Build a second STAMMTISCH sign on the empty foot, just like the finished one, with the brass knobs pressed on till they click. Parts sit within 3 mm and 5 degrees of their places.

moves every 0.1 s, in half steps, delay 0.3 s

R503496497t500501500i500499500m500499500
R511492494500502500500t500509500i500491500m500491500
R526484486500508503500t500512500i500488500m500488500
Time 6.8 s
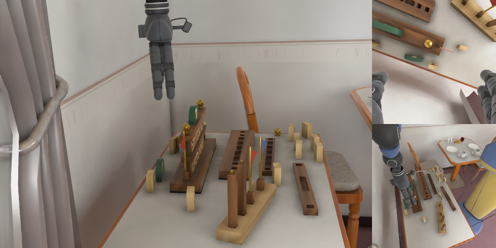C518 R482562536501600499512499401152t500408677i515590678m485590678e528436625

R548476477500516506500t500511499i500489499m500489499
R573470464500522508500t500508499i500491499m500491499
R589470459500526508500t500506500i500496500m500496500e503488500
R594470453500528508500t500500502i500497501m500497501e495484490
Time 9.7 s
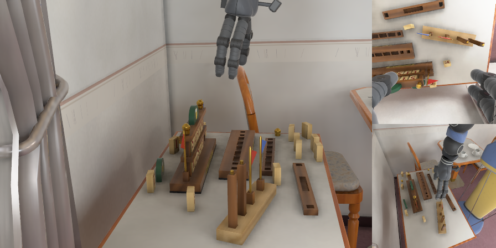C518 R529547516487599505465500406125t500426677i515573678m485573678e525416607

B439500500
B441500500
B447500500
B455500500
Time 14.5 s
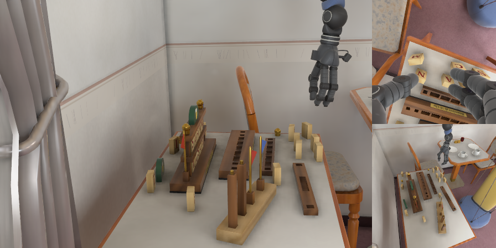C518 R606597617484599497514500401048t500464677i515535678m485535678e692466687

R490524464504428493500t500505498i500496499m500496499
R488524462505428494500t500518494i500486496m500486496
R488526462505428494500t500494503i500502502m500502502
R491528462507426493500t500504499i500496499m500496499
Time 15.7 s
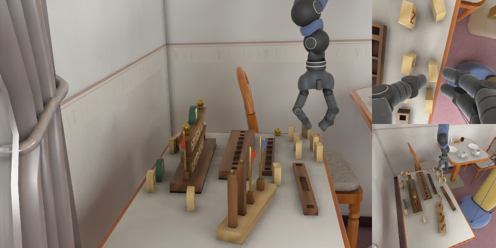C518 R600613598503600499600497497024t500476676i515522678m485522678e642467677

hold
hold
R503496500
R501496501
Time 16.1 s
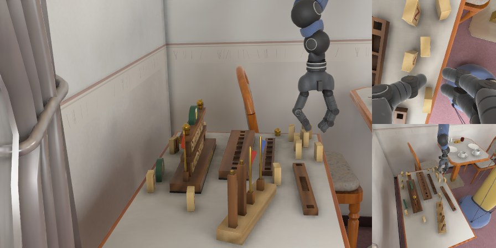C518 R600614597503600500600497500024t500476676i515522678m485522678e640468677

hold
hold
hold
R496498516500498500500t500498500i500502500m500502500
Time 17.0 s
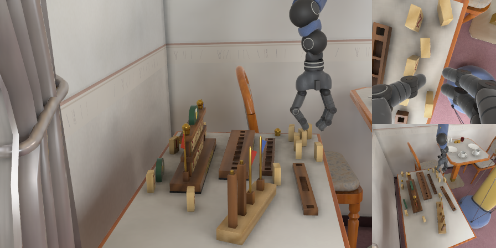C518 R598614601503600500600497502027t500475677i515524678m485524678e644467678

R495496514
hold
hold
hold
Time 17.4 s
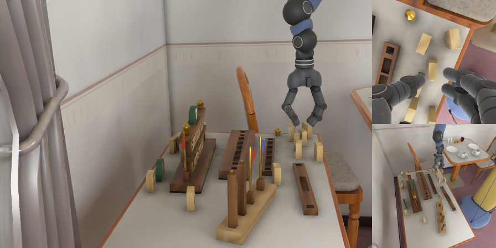C518 R594614613502600500600498508028t500474677i515524678m485524678e650466680

R503508497
R503522497
R501532499
R501536499
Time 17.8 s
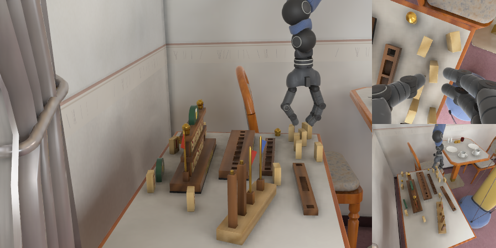C518 R594614613502600500600498508028t500474677i515524678m485524678e650466680

R501528499e478504491
R501518499e487500496
R501506499
hold
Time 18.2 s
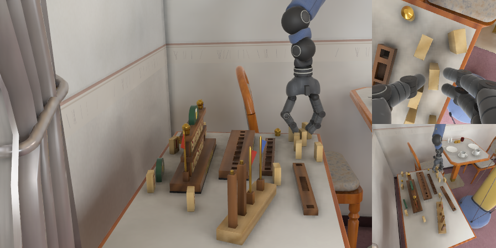C518 R594622613503600500600497508028t500474677i515524678m485524678e646468679

hold
hold
Rt500504500i500496500m500496500
Rt500505500i500495500m500495500
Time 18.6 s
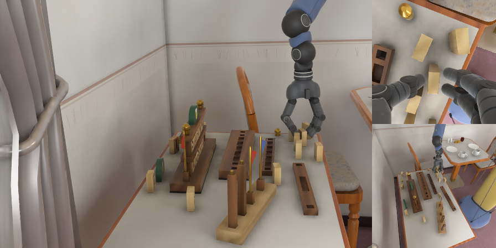C518 R594624613502600500600498508028t500474677i515524678m485524678e645468678

Rt500505500i500495500m500495500
Rt500505500i500495500m500495500
Rt500505500i500495500m500495500
Rt500502500i500495500m500495500
Rt500503499i500497499m500497499
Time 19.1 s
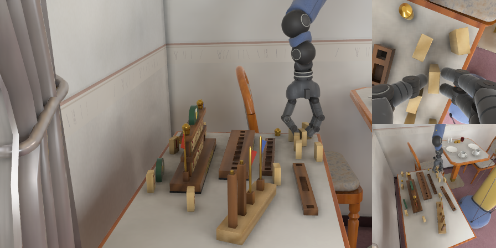C518 R594624613502600500600498508019t500478676i515520678m485520678e645468678

Rt500509496i500494497m500494497
Rt500515493i500490495m500490495
Rt500516493i500489495m500489495
R501494499m500488496
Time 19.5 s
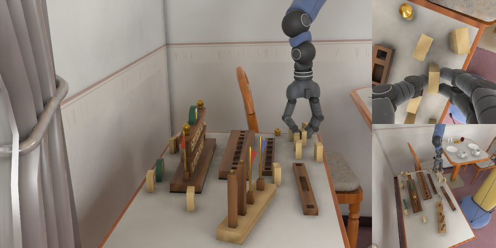C518 R594624613502600500600498508015t500480677i515517679m485517679e645468678

R501480499i500488496
R501462499
R498438496
R491422495
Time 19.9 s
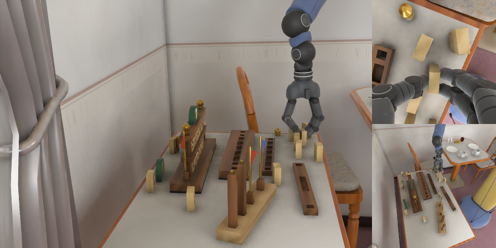C518 R594623613502600500600498508013t500482676i515517678m485517678e645468678

R473420494501504499500
R456430492501508499500
R436448487501510499500
R421468485500510500500
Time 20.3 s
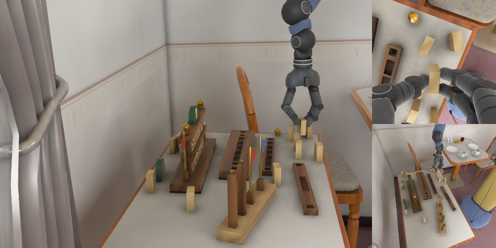C518 R592612613502600500600498508013t500482676i515517678m485517678e650465680

R412490484500512500500e431496475
R409504484500514500500e419496467
R404514483500516500500
R404518483501516501500
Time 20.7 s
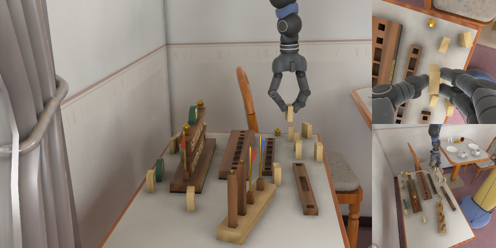C518 R581601611502600500600498502013t500482676i515517678m485517678e644464678

R407520483501514501500
R412520484501512501500
R427526488501510501500e439514460
R444528490500506503500e452514467
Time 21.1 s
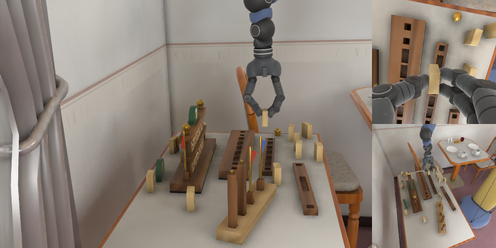C518 R558604608503600500599497489013t500482676i515517678m485517678e626464670

R469526493500504503500e471514479
R490522496e482514487
R499510499
hold
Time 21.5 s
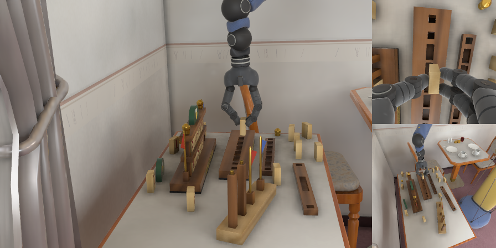C518 R541610605503600500598497482013t500482676i515517678m485517678e612467661

hold
hold
R503498497
R504502498499500499500
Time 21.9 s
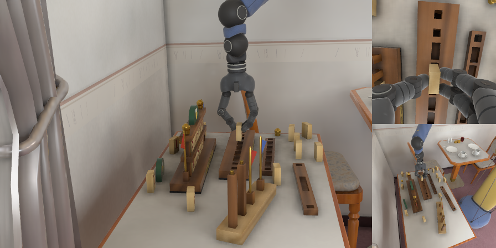C518 R539614605503600500598497481013t500482676i515517678m485517678e610468660

R506504497497500494500
R504506498
R501506499
R503508497
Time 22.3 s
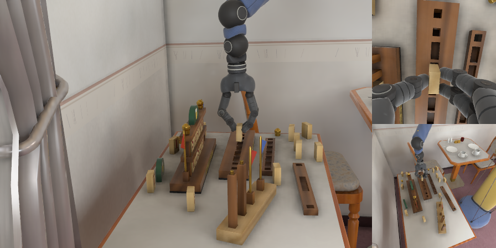C518 R539614605503600499598497481013t500482676i515517678m485517678e610469660

R503508497
R503508497
R503508497
R501508499
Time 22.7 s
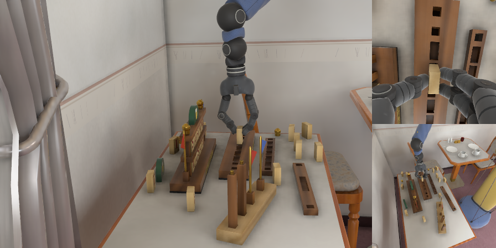C518 R539617605505600498598495481013t500482676i515517678m485517678e608470659

R501506499
R501502499
hold
hold
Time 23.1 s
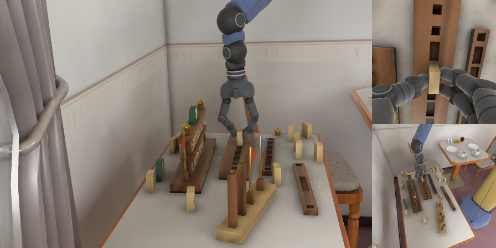C518 R539619605505600498598495481013t500482676i515517678m485517678e608471658

R501496499
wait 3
Rt500510496i500492497m500491497
Rt500503499i500498499m500497499
Rt500499500i500501500m500501500
Rt500498500i500502500m500502500
Rt500497500i500503500m500503500
Rt500497500i500503500m500503500
Rm500503500
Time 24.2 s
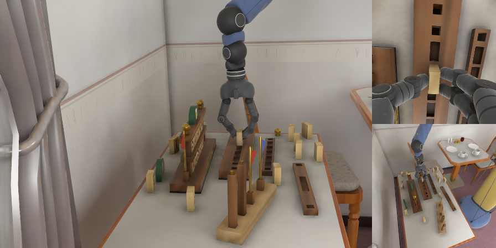C518 R539619605505600498598495481016t500480676i515518678m485518678e608471658

Ri500502500m500503500
R501494499t500499500i500502500
R503482500t500499500
R503462500
R497438506500502500500t500499500
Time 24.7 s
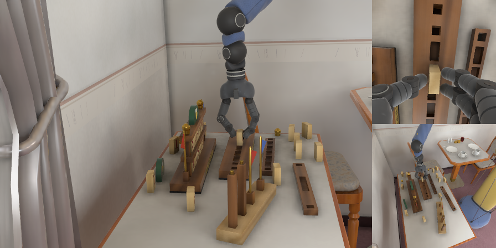C518 R539619605505600498598495481022t500477676i515522678m485522678e608471658

R491420516
R477416531500502500500
R467422545500504500500e509470508
R457434559500504500500
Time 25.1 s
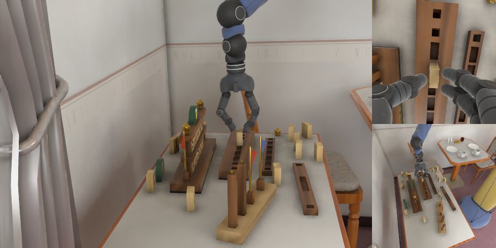C518 R539614605505600498598495481024t500476676i515523678m485523678e610468660

R448444566501504501500
R445458572501506501500
R443466575501506501500
R444480573503504500500
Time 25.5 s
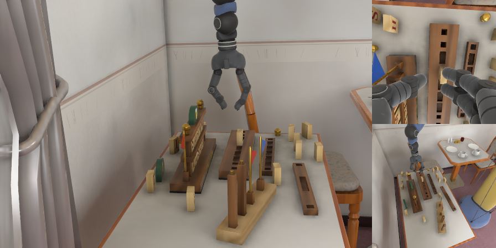C518 R533597613504600498598495479025t500476676i515523678m485523678e614461663

R448496569503504503500e467500480
R456520557503504503500
R465538547503504503500
R476560532
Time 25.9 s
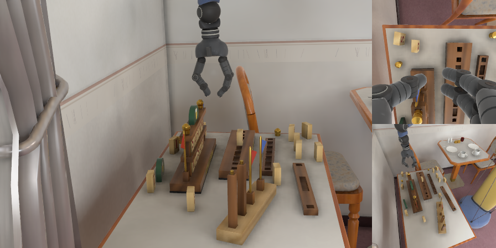C518 R519589632504600497597496475025t500476676i515523678m485523678e611460661

R485576519
R493578507
R501568501
R504548498
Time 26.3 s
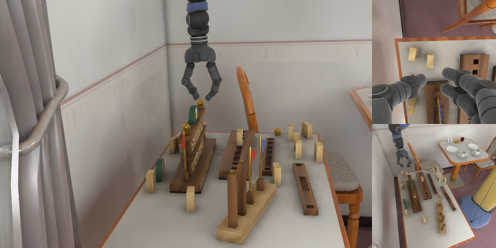C518 R510598643503600498596496472025t500476676i515523678m485523678e605463657

R504528498
R503510497
R503500497
hold
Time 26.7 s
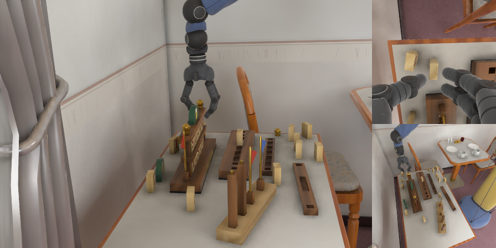C518 R509613644503600499596497472025t500476676i515523678m485523678e601471653

hold
hold
R503498497
R503506500
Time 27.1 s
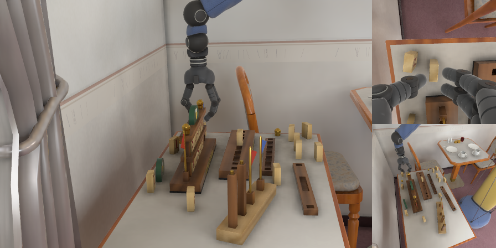C518 R509615644502600499596497472025t500476676i515523678m485523678e601472653

R503516503
R503524503
R504528501e484518482
R503524500
R501514499
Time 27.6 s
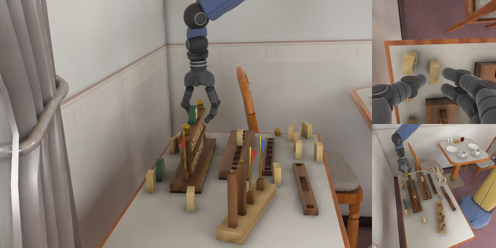C518 R509618645502600499596497472025t500476676i515523678m485523678e601473652

hold
hold
R503496497
hold
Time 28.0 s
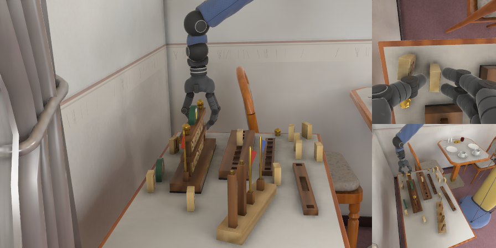C518 R509623645503600499596497472025t500476676i515523678m485523678e599475650

hold
hold
hold
R501494499
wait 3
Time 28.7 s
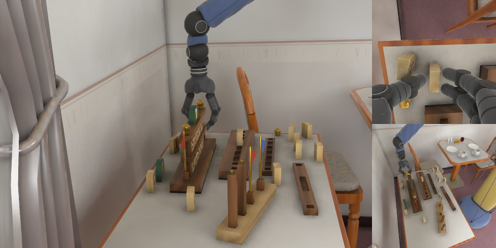C518 R509623645502600499596497472025t500476676i515523678m485523678e599475650

Rt500504500i500495500m500495500
hold
Rt500504500i500495500m500495500
Rt500504501i500495500m500494500
Rt500501501i500495500m500494500
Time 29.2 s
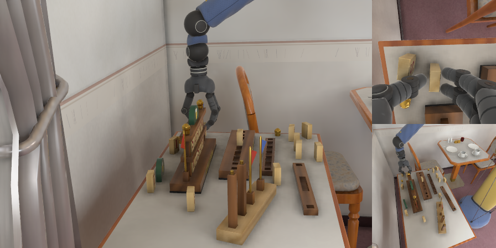C518 R509623645502600499596497472024t500476676i515522678m485522678e599475650

Rt500502499i500498499m500498499
Rt500508496i500494497m500495497
Rt500515494i500491496m500491496
R503488497t500516494i500489496m500489496
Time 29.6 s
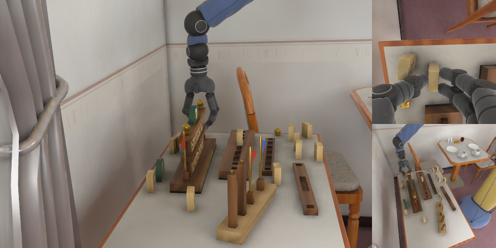C518 R509623645502600499596497472015t500479678i515517679m485517679e599475650

R503470497t500515494m500488496
R507448495i500488496
R512428492
R520420483500498500500
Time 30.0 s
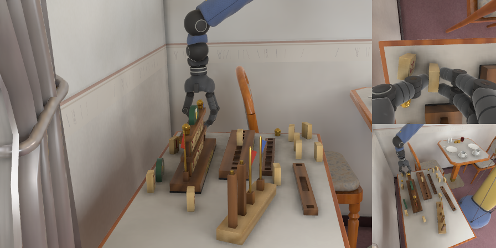C518 R509622645502600499596497472013t500481676i515517678m485517678e599475650

R531422474
R541434464500496500500
R549446455
R560462446500496497500e528484520
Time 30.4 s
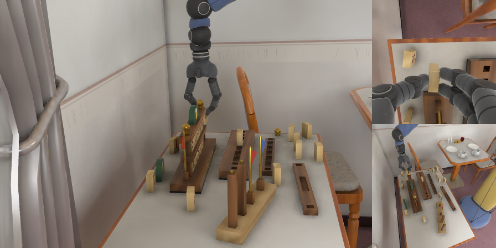C518 R512607642502600499596498473013t500481676i515516678m485516678e605468656

R568474437500494497500e529488518
R572490436500494497500e523498516
R568504440499496499500e520502513
R560520446499496499500
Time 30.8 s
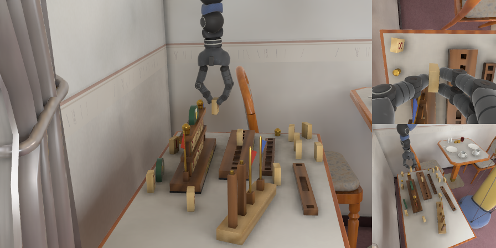C518 R523597632502600500597498476013t500481676i515516678m485516678e613462663

R549532455499496499500
R538548467
R526556478
R516550485
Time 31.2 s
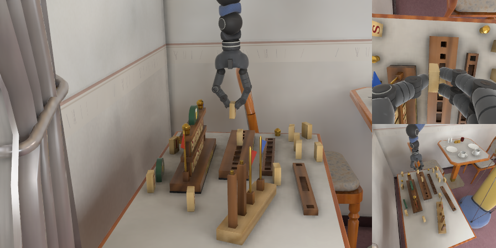C518 R537599620502600500598498479013t500481676i515516678m485516678e619462666

R508536494
R504518498
R504504498
hold
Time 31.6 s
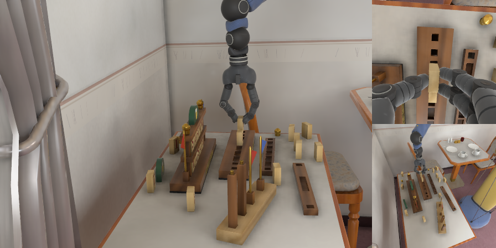C518 R542611616503600499598497480013t500481676i515516678m485516678e618467665

hold
hold
R501500499500498500500
R499504499500498497500
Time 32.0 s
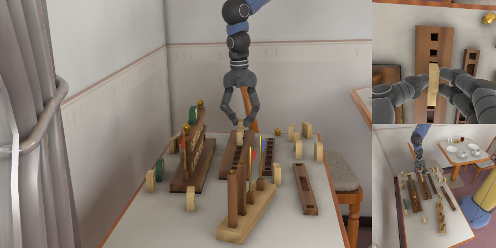C518 R542613616503600499598497480013t500481676i515516678m485516678e617468665

R499506499
R500506497
R503506497
R504506498
R504506498
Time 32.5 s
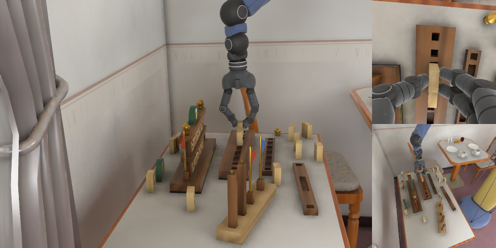C518 R541614616504600499598496481013t500481676i515516678m485516678e616469664

R501508499
R501508499
R501508499
R501504499
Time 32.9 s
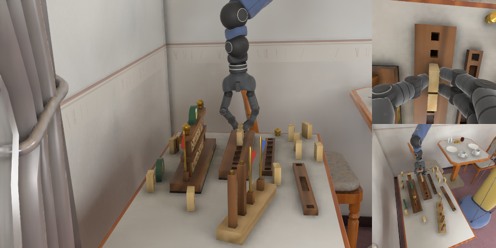C518 R542616616504600499598496481013t500481676i515516678m485516678e615470664

hold
R501496499
hold
hold
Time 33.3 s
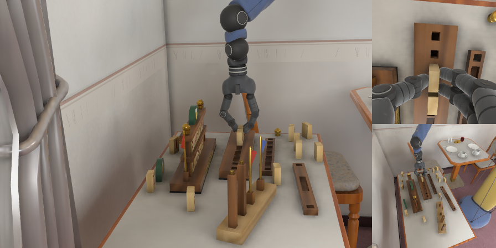C518 R542618616504600499598496481013t500482676i515517678m485517678e615470663

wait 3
Rt500507497i500494498m500494498
Rt500501500i500499500m500499500
R503498497t500499500i500502500m500502500
Rt500498500i500503500m500503500
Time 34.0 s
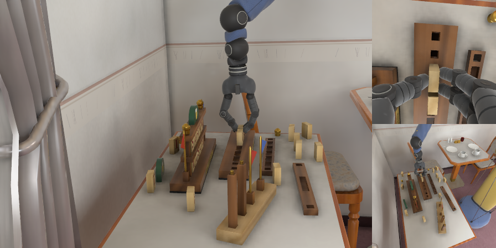C518 R541618616504600499598496481013t500481676i515517678m485517678e615470663

Rt500496500i500504500m500504500
Rt500494500i500506500m500506500
Rt500496500
hold
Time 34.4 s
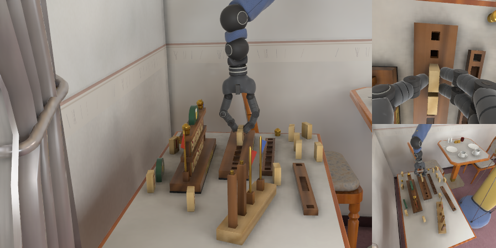C518 R542618616504600499598496481018t500479676i515519678m485519678e615470663

hold
hold
R501486499
R501470499
R499444499
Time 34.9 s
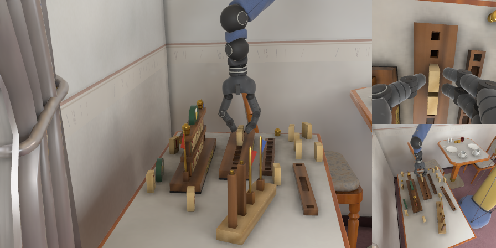C518 R542618616504600499598496481028t500475676i515524678m485524678e615470663

R496418499
R483404495499502499500
R466406493499506499500e488470495
R446414488500508500500
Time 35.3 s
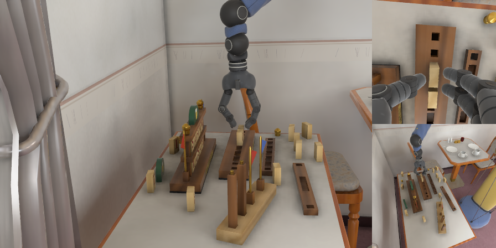C518 R541612616504600499598496481028t500475676i515525678m485525678e617468665

R429424486501508499500
R414440487501510499500
R406456485501512501500
R402468483501512501500
